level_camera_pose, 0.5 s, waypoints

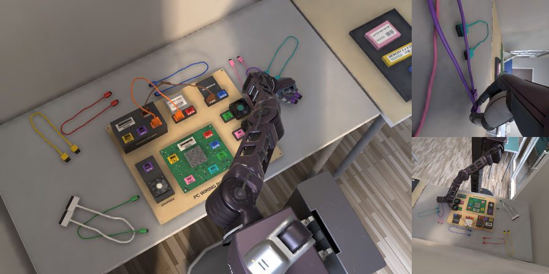R 351 1552 829, 57 75 -35, 54 -2 84, 6, tips 12 25 104, 13 50 106, 6 37 55, -8 34 50, -18 33 45. Base. Camera 1583, 3 92 40, 100 -3 0
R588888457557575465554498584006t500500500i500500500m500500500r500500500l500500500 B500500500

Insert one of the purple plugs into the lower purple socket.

R587884457557575465554498584000t501509498i501492497m500500499r499501499l500500499
